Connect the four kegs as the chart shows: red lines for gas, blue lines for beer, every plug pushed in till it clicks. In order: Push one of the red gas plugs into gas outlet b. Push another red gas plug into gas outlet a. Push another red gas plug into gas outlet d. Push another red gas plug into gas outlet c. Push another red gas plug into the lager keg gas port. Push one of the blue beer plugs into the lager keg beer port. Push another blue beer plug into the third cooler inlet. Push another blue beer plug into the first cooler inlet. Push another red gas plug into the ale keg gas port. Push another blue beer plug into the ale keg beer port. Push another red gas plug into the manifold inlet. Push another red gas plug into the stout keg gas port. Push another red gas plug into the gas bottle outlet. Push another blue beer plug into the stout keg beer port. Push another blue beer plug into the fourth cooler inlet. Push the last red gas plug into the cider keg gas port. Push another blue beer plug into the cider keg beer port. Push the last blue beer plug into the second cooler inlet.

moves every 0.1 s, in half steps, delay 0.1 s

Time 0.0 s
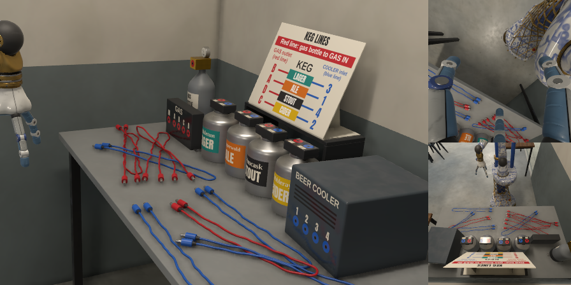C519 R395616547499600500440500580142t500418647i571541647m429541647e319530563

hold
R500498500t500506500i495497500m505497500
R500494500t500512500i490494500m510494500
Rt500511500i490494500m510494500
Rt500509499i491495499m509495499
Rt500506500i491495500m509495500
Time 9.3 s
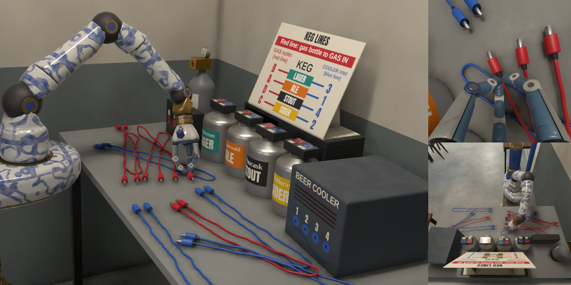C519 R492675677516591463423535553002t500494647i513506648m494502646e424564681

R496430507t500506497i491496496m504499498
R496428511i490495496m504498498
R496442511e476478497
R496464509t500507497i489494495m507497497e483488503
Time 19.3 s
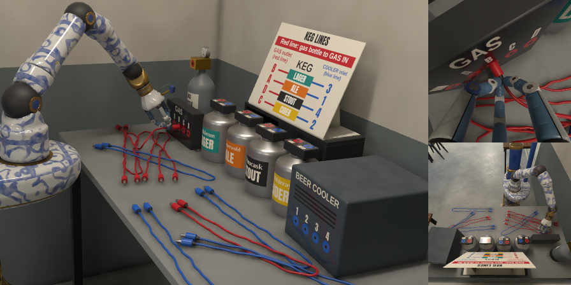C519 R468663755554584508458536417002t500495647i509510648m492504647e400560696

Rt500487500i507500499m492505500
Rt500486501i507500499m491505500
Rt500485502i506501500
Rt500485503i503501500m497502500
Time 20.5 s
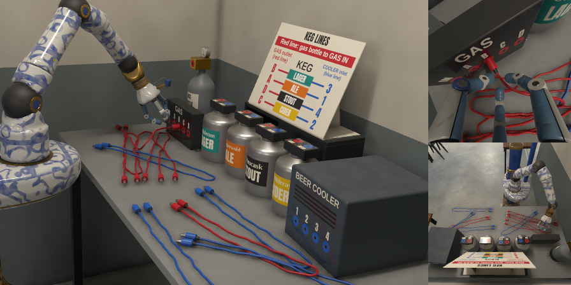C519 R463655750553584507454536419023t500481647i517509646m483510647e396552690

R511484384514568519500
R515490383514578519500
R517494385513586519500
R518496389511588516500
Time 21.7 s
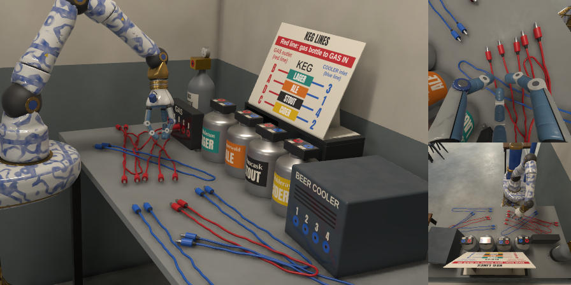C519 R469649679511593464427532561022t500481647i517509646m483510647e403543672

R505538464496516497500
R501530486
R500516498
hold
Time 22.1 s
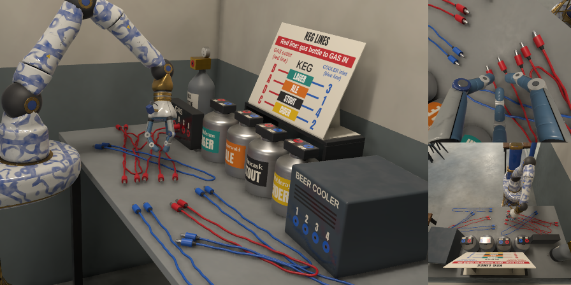C519 R470656670506592461438534570022t500481647i517509646m483510647e407546674

hold
hold
R500516500
R500534500
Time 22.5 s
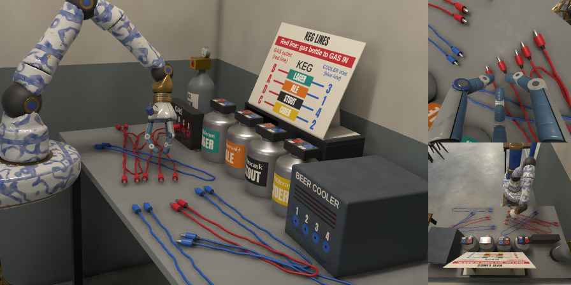C519 R471657670507592461438534570022t500481647i517509646m483510647e407546674

R500558500498502502500
R500570500
R500568502500502500500
R500552500
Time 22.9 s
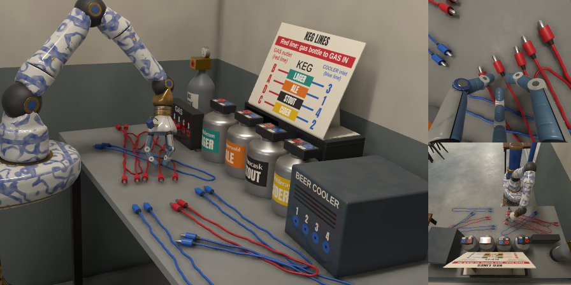C519 R470670670505591459438535571022t500481647i517509646m483510647e412552679

R500536500500500498500
R500526500
R500516500
R498512498
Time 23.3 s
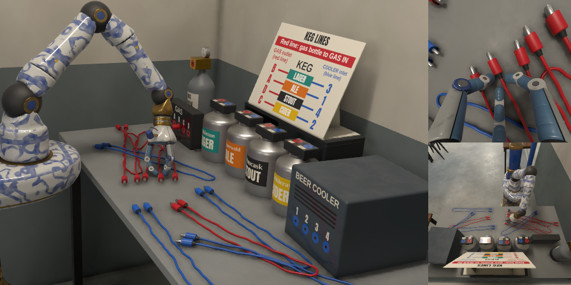C519 R471676670506591460439535571021t500481647i517509646m485508645e416557682

R498508498m496504503
Rm494505504
Rm493506505
Ri499501501m493507506
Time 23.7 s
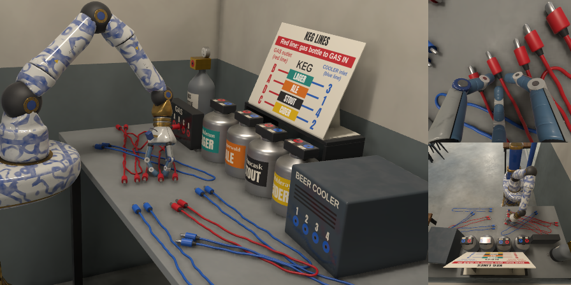C519 R471677670506591460439535571018t500481647i517509646m488505643e416557682

Rt500504500i498500501m496505505
Rt500506499i496499500m499502503
Rt500506500i495498500m501501503
Rt500505500i495498500m501501502
Rt500505500i495499500m501501502
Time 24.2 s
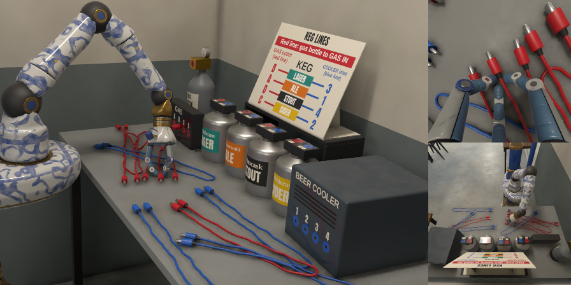C519 R470677670506591460439535571011t500486647i515507646m490504644e416557682

Rt500506500i495499500m501501502
Rt500506500i495499500m502501502
Rt500507499i498501500m502500502
Rt500508498m503500501
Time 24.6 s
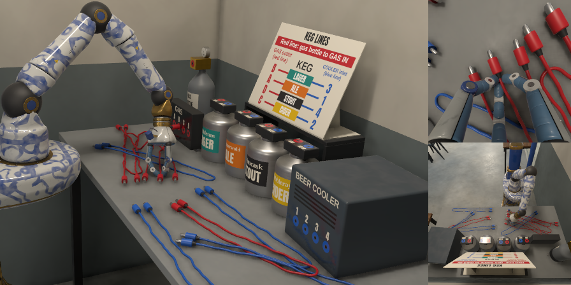C519 R470677670506591460439535571006t500490648i513506647m492503645e416557682

Rt500509498i498501499m499502501
Rt500506497i494498498m502500499
Rt500509495i489496496m506498497
Rt500511493i485493493m511495494
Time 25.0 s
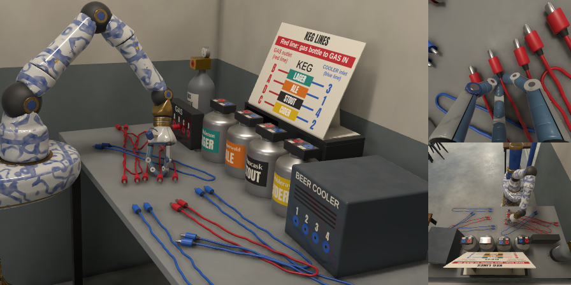C519 R471677670506591460439535571003t500493649i514506647m493503646e416557682

Ri485493493
hold
R500498498
R500486498
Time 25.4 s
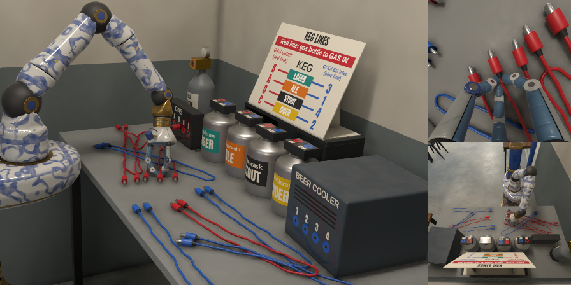C519 R470677670506591460439535571002t500494648i513506646m494502645e416557682

R500464500e481482494
R499442504t500509495i488495495m507497496
R498430510t500507497i491497497m504499498
R500428512i491496497m505498498
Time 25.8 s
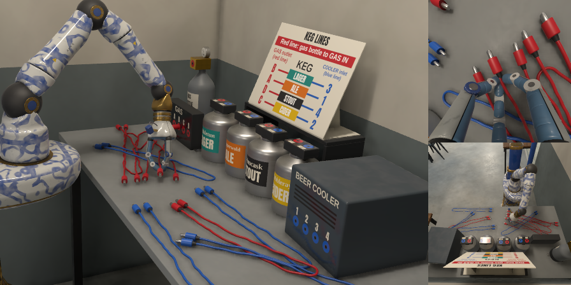C519 R470670670506591460439535571002t500494648i513506647m494502645e412553680

R498444512t500508496i489495496m507497497
R498464508t500509495i488494495m508496496
R501482504t500508495i489495495m507497496
Rt500507496i491496496m505498497
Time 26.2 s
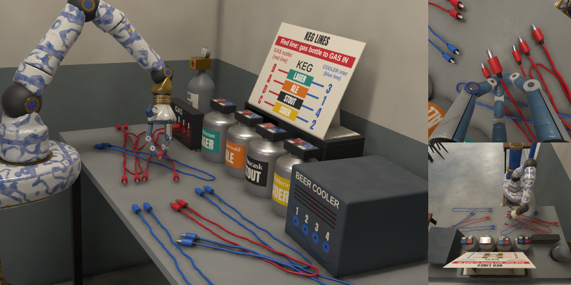C519 R470658672506591460439535571003t500494648i514506648m493503646e408548677

Rt500507497m505498498
hold
R498498500
R497486504
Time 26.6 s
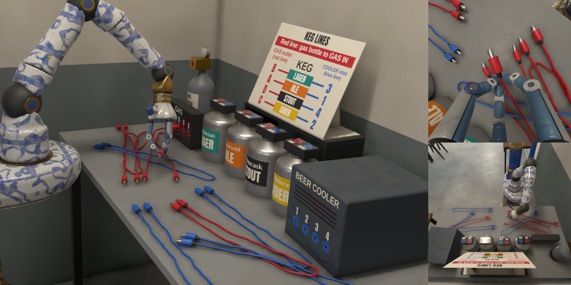C519 R470658673506591460439535571003t500493648i514506648m493503646e408548676

R498474512500498502500
R492466539501486504500
R486466569505470507500
R479476594506450511500
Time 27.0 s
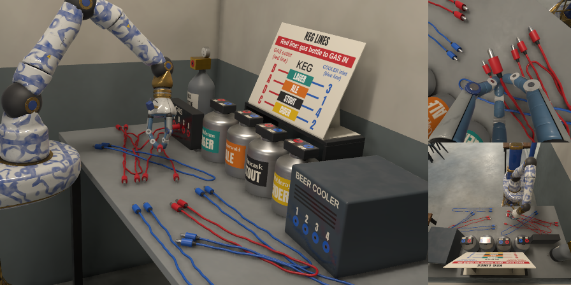C519 R469653676506592460436534569003t500494648i514507648m493503646e406546675

R476488607505432513500t500507496i490496496m506498497
R475496613505420515500t500508495i489495495m507497496
R475498613505412513500t500509495i488494494m508496495
R476498609504408511500t500510495i487494494m509496495e487502512
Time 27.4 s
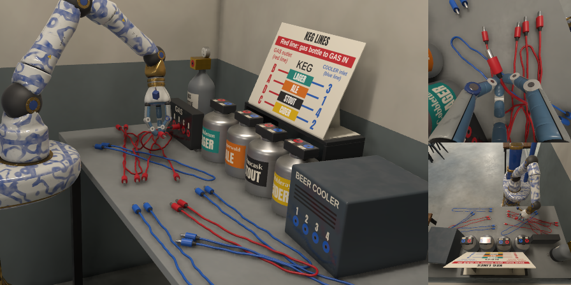C519 R466650695513593467412526540003t500494648i514507648m493503646e402545677

R476498607502406509500t500511494i486493493m510495494
R474498607499406506500t500512494i485492493m511495494
R477498605498406502500
R476498609496408497500
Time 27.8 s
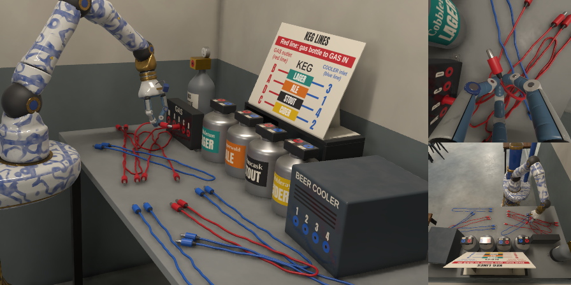C519 R460650721524595482407517468002t500494648i513507647m494503646e401546679

R476500609495414497500
R477508612493422494500
R483520603493436493500
R495540576495458493500
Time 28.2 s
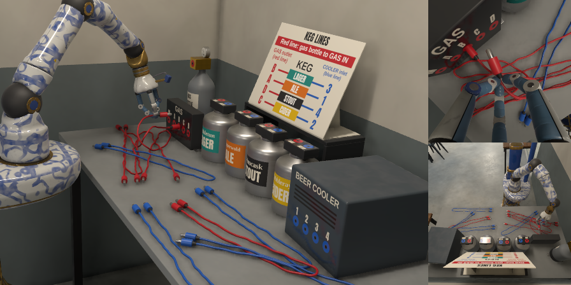C519 R455650745533594495444515418002t500494648i513507647m494503646e402551685

R505556546498478498500
R508552520
R507534506502498498500e501514516
R504514501t500510495i487493494m509495495e494504507
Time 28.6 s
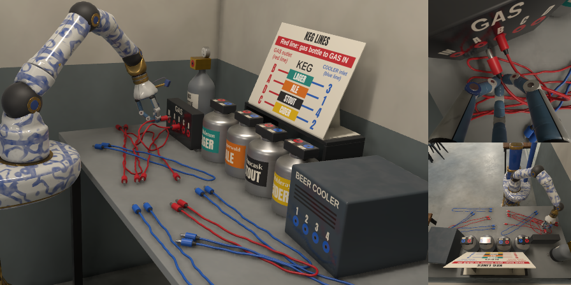C519 R455660757535594499463513408002t500494648i513507647m494503646e405559693

Rt500507496i491495496m506497497
Rt500506497m505498498
Ri492496496
hold
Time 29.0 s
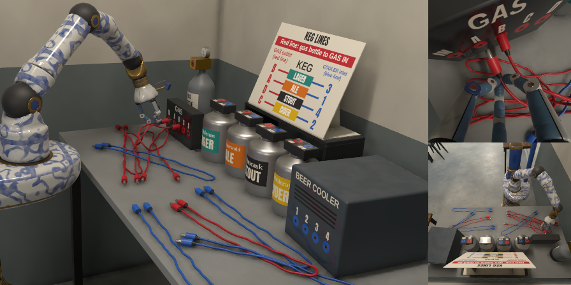C519 R456662757536593500463514408003t500494648i513507648m494503646e404560694

Rm505498497
hold
hold
hold
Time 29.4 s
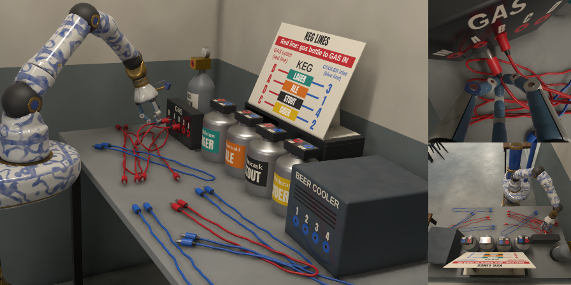C519 R456662757536593500463515408003t500493648i513507648m493503646e404560694

hold
R499504504499502504500
R500508510496504507500
R503514515494506511500
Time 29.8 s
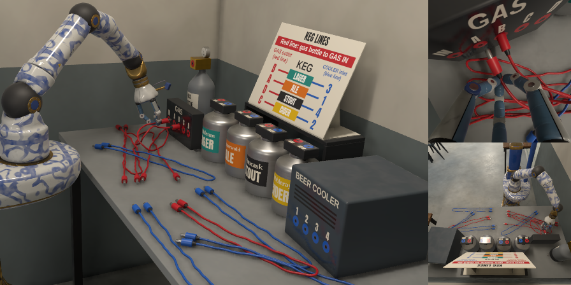C519 R456662757536593500463514408003t500494648i513507648m493503646e404560694

R505514517493508513500
R505512513496506509500
R506506511
R503502505500502502500
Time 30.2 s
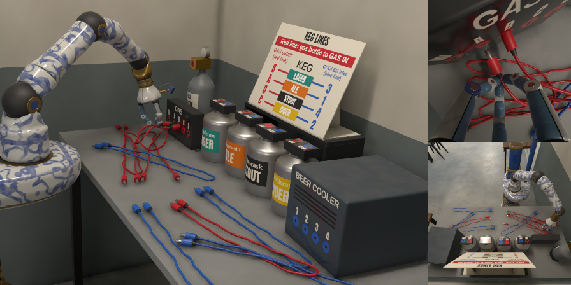C519 R456665760528596495458507410003t500494648i513507648m493503646e408567698

hold
R500500500500500500500
hold
hold
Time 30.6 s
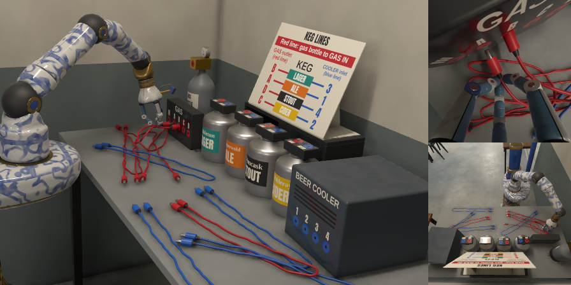C519 R457665761527596494457507410003t500494648i513507648m493503646e409568698

R502500500
R506498501500498500500
R509498504
R511500504
R511500504
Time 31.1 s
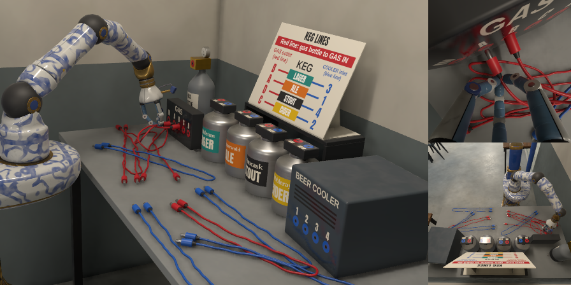C519 R458665761527596494458507410004t500494648i513507648m493503646e410569698

R509498504i491495496
R505498503
hold
Rt500507496i490494495m506497496
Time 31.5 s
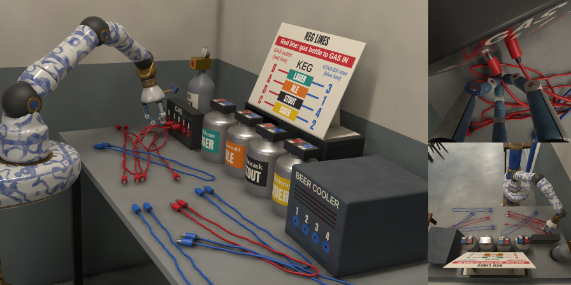C519 R459665762527596494458506410003t500494648i513507648m493503646e411570699

Rt500508496i489494495m508496496
Rt500509495i488493494m509495495
Rt500510495i487492494m510495495
Rt500511494i486492493m510494494
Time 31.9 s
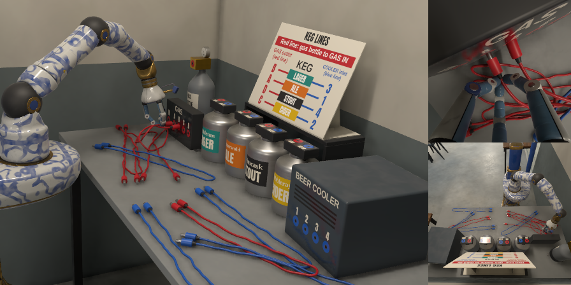C519 R460665762527596494458507410003t500494648i513507647m493504646e411570699

R502500500i485492492m511494493
R504500501500500498500
R505498503
R507498504501500496500
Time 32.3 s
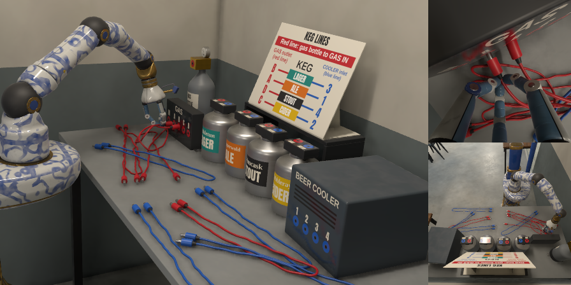C519 R460665762527596494458507410002t500494647i513508647m494503646e410570699

R509500504503500496500
R509500504
R509498504502500498500
R511498504
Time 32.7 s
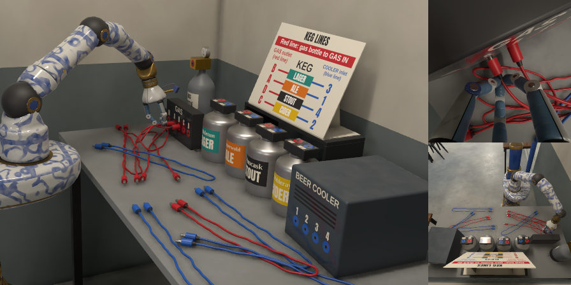C519 R461665763529596495458508410002t500495647i513508647m494504646e410571699

R511500504500500498500
R513500505
R515498507
R515498507
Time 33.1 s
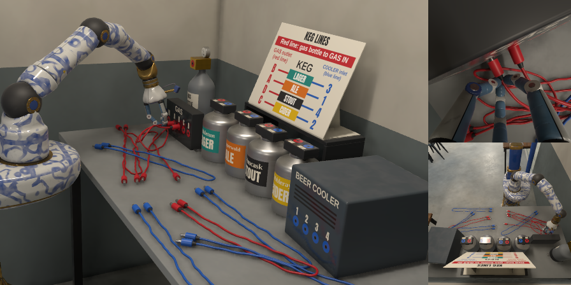C519 R462665763529595495458509410003t500496647i513509647m494505646e411572700

R515498505
R515498505
R515500505
R517500506
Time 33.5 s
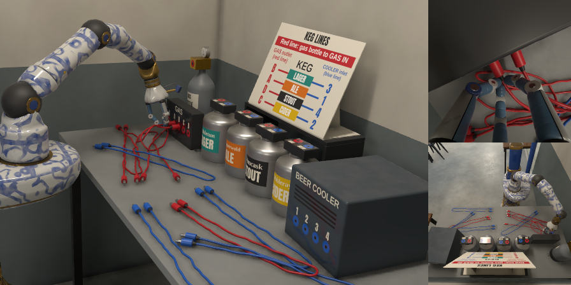C519 R463665764529595495458509410003t500496647i512511647m494506646e411573700

R519498506
R519498506
R521498506
hold
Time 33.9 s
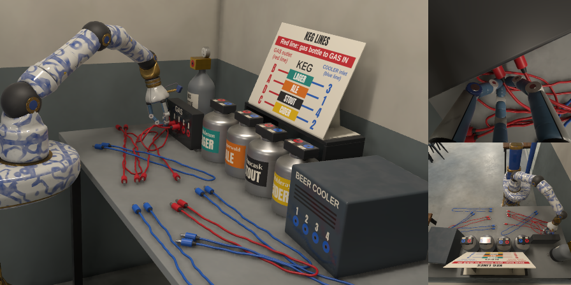C519 R464665765529596495458508410004t500498646i511514647m493507647e412574701

hold
R520498502
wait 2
R515498499
R509498496
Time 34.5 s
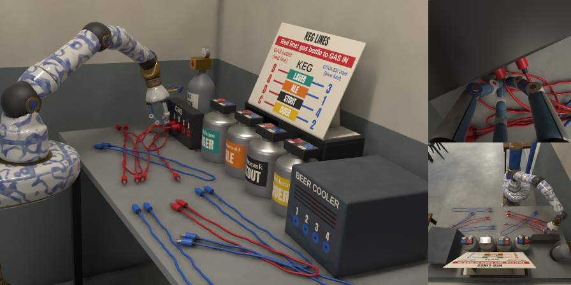C519 R464665765529596495458508410004t500499645i511515647m493508647e412575701

R504498493
R498498491
R500500492
hold
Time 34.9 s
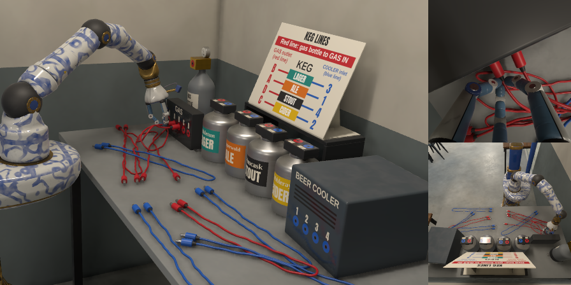C519 R463665764530595496458509410003t500496647i511512647m493505646e411572700

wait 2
Rt500505496i491490494m507495495
Rt500495499i499494498m498501499
R502498498t500487500i504498499m491505500
Rt500487500i505499499m490506501
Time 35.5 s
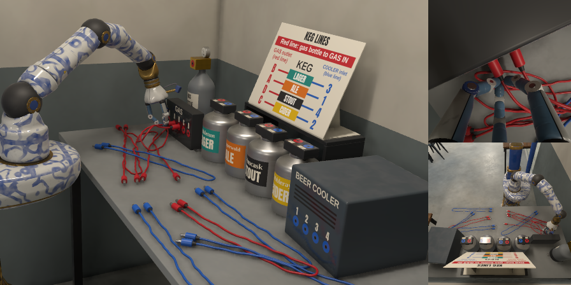C519 R463665764530595496458509410006t500492646i512511647m492504645e411572700

Rt500487501i506499500m491506501
Rt500489502m496503501
Rt500492501i501500500m499501500
Rt500499500
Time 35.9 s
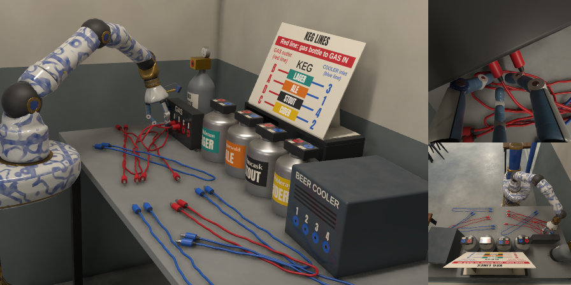C519 R463665764530595496458509410024t500479646i517509647m483510646e411572700

R496488501t500503500
R489472502t500504500
R479452502504508501500t500503500
R469438504507520504500
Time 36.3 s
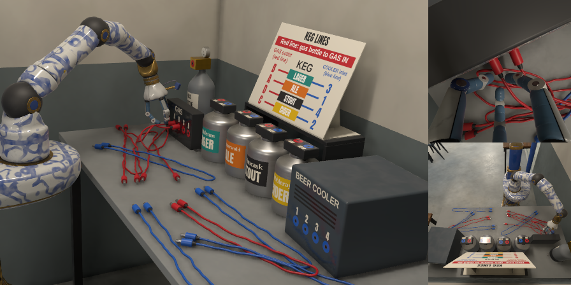C519 R462661764530595496458510410023t500480647i517510646m483510646e411571699

R464444507517546507500
R464460509526572511500
R465478509530586514500
R467486510529588516500
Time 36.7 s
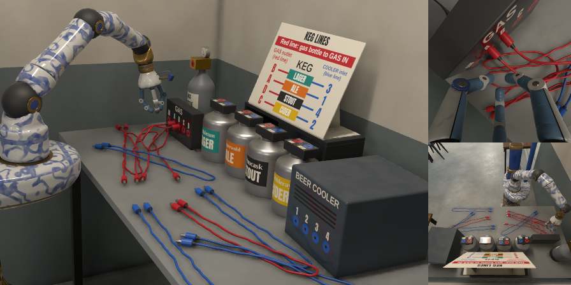C519 R454651766524597500426518435023t500481647i517510646m483510646e407564696

R468494508527588518500e482486498
R470496508525590519500
R470496508522590521500
R472496507520590522500
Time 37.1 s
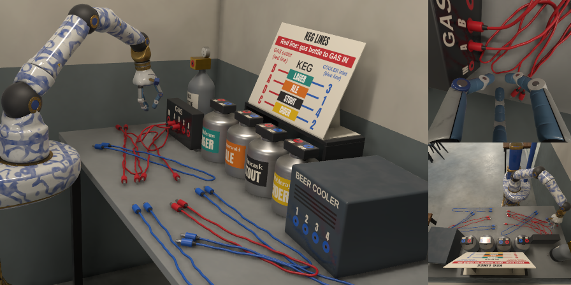C519 R447650768514599507401514498023t500481647i517510646m483510646e403561696

R472496507518590524500
R472498509515590526500
R474498507513590527500
R474496507511590529500
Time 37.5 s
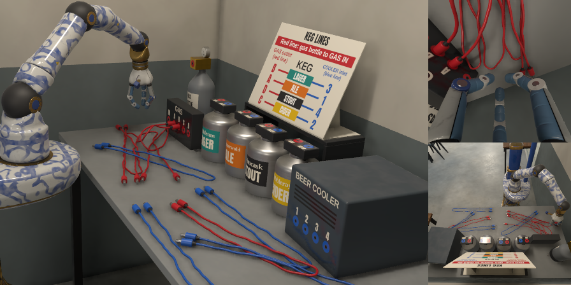C519 R441649770504599513420495560023t500481647i517510646m483510646e401559695

R472496507508590530500
R472498507506588532500
R472498509503588533500
R470498508503588535500e487496504
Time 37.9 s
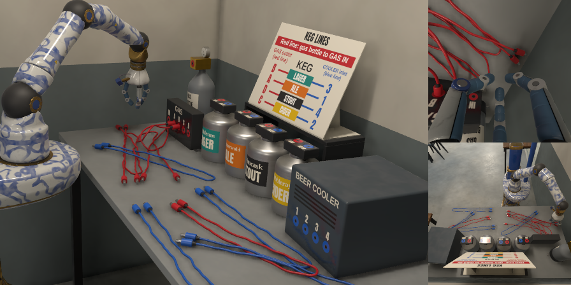C519 R435649772494598520476479595023t500481647i517510646m483510646e399557694

R470498508501588537500
R468496508496588538500
R465500509494586540500
R461506511492582539500
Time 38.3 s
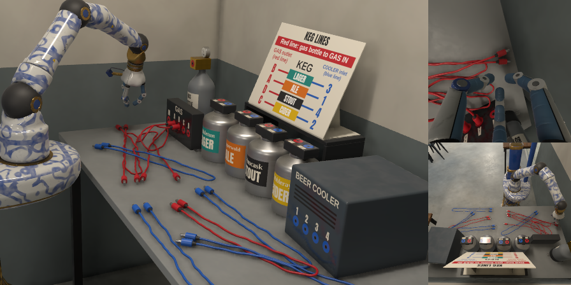C519 R428648774483595526544483588023t500481647i517510646m484510646e397557695

R470520508494566531500
R480534506495546524500
R491536502498524512500
R496530499499508504500
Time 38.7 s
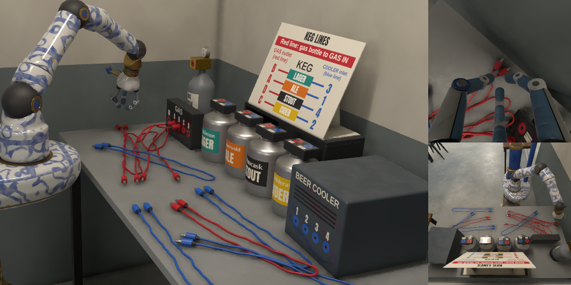C519 R422652775477592531577498564023t500481647i517510646m484510646e396557696

R498518500
R500506500500500500500
hold
hold
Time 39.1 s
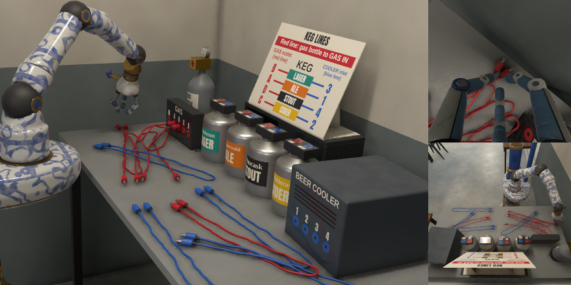C519 R422656776476592531580500560023t500481647i517510646m483510646e396559697

hold
R500516498
R500534498
R500558500498500500500
R500570500
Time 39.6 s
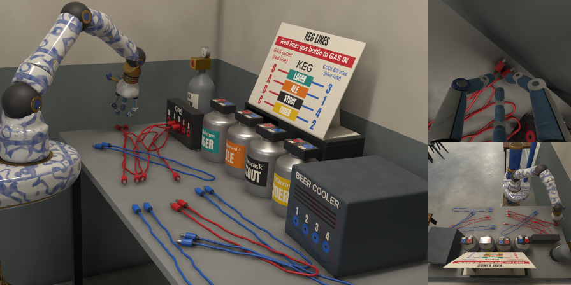C519 R422659775477592531580500561023t500481647i517510646m484510646e397560698

R500566500
R500550498500502498500e503522517
R500536498
R498526500
